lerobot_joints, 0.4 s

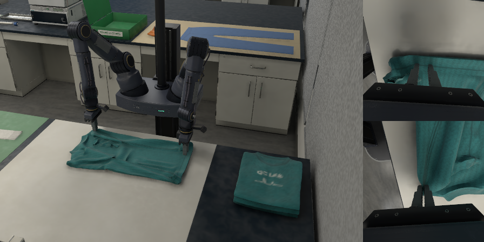R joints 7 39 -16 129 -55 11 -55, 320 -279 29, -1 0 -100, 100 0 -1, 4. L joints -1 45 -17 120 -33 14 111, 377 251 18, 0 0 -100, 100 0 0, 20. Torso joints 571. Base. Camera 1818 608 1128, -82 -22 -53, -26 97 0
{"right_j1.pos": 6.7, "right_j2.pos": 38.8, "right_j3.pos": -15.6, "right_j4.pos": 129.4, "right_j5.pos": -54.6, "right_j6.pos": 11.4, "right_j7.pos": -54.7, "right_grip.pos": 4, "left_j1.pos": -0.7, "left_j2.pos": 45.3, "left_j3.pos": -16.6, "left_j4.pos": 119.6, "left_j5.pos": -32.6, "left_j6.pos": 14.4, "left_j7.pos": 110.6, "left_grip.pos": 19, "t1.pos": 571.2, "forward.pos": 0.0, "left.pos": 0.0, "turn_left.pos": 0.0}

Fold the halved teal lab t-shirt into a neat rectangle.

{"right_j1.pos": 9.8, "right_j2.pos": 38.0, "right_j3.pos": -14.3, "right_j4.pos": 128.7, "right_j5.pos": -54.5, "right_j6.pos": 12.4, "right_j7.pos": -57.1, "right_grip.pos": 0, "left_j1.pos": -0.6, "left_j2.pos": 45.5, "left_j3.pos": -16.6, "left_j4.pos": 119.6, "left_j5.pos": -32.6, "left_j6.pos": 14.4, "left_j7.pos": 110.6, "left_grip.pos": 19, "t1.pos": 571.2, "forward.pos": 0.0, "left.pos": 0.2, "turn_left.pos": 0.0}
